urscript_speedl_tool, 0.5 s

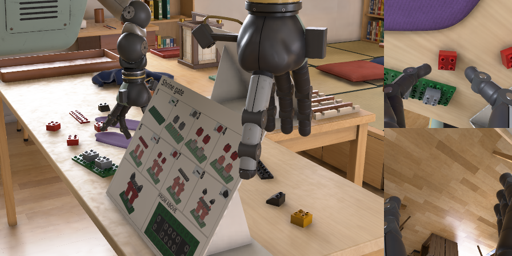R 88 221 602, 1 100 0, 42 -1 91, 126, tips 0 -75 145, 23 74 147, 0 74 147, -23 74 147. L -149 488 1375, 1 100 0, 82 -1 -57, 44, tips 0 32 145, 23 -101 130, 0 -30 146, -23 -99 132. Base. Camera 1336, 0 32 95, 100 1 0

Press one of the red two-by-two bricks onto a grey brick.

speedl(in_tool([0.000, 0.000, 0.000, 0.00, 0.00, 0.00]), a=5) # right
rq_move(0) # right
set_thumb([0.000, 0.000, 0.000]) # right
set_index([0.000, 0.000, 0.000]) # right
set_middle([0.000, 0.000, 0.000]) # right
set_ring([0.000, 0.000, 0.000]) # right
speedl(in_tool([-0.022, -0.001, 0.076, 0.00, 0.00, 0.02]), a=5) # left
rq_move(195) # left
set_thumb([0.000, -0.011, -0.001]) # left
set_index([0.000, 0.002, 0.001]) # left
set_middle([0.000, 0.014, -0.001]) # left
set_ring([0.000, 0.002, 0.002]) # left
set_base([0.000, 0.000, 0.000])
